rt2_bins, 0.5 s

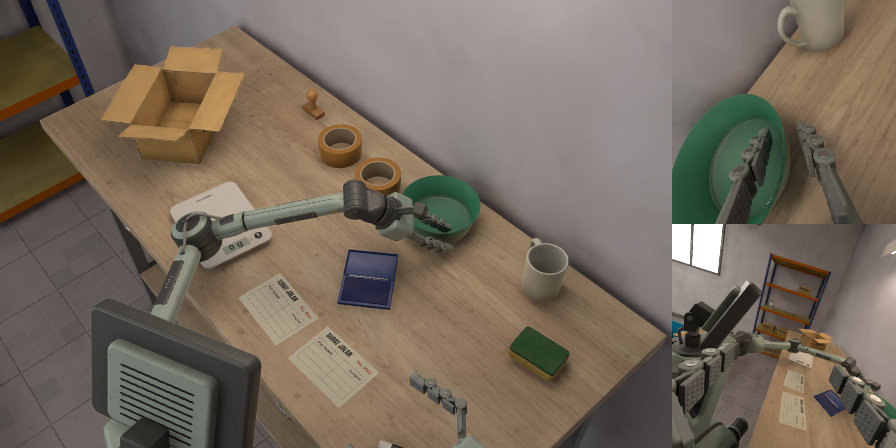R 382 -106 345, -37 93 -7, 92 38 8, 116. L 746 336 41, 73 -18 -66, -44 -86 -26, 35. Camera 205 -487 1196, 23 62 -75, 91 -41 -6

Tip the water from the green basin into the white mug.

0 128 128 128 128 128 128 0 128 128 128 128 128 128 255
